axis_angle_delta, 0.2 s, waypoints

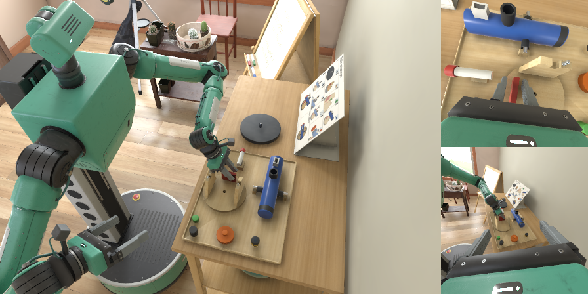R 369 -373 406, 45 84 -30, 87 -34 35, 110. L 527 82 65, 56 -6 -82, -9 -100 0, 33. Base. Camera 690 -663 1100, -18 63 -75, 97 23 -4

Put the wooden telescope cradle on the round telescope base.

right position: 0.0 0.0 0.0; rotation: -0.71 -0.71 0.02 0.1
left position: -0.1 0.0 0.0; rotation: 0.33 -0.94 -0.03 0.3; gripper: 0.2
base: 0.0 0.0 0.0
